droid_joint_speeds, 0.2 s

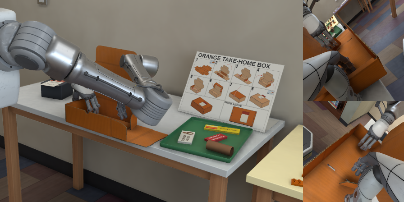R joints 45 40 -43 99 74 -79 -40, 632 -156 821, 9 -18 -98, -1 98 -18, 63, tips 12 13 134, 25 95 135, 6 89 135, -11 105 133. L joints 62 47 -77 101 86 -46 -31, 610 88 781, 7 6 -100, 0 100 6, 63, tips 12 -10 134, 25 -88 135, 6 -91 136, -12 -92 132. Torso joints 694. Base. Camera -625 -1091 1394, 79 53 -31, 57 -82 4

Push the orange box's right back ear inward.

[-0.11, 0.27, 0.28, 0.14, 0.25, 0.03, -0.03, 0.42, 0.000, 0.000, 0.000, 0.000, -0.012, 0.000, 0.000, 0.000, 0.000, -0.002, 0.017, -0.007, 0.00, -0.01, -0.01, -0.01, 0.00, -0.01, -0.01, 0.36, 0.000, 0.000, 0.000, 0.000, -0.007, 0.002, 0.000, 0.000, 0.000, 0.000, 0.000, 0.000, 0.000, 0.000, 0.000, 0.00]
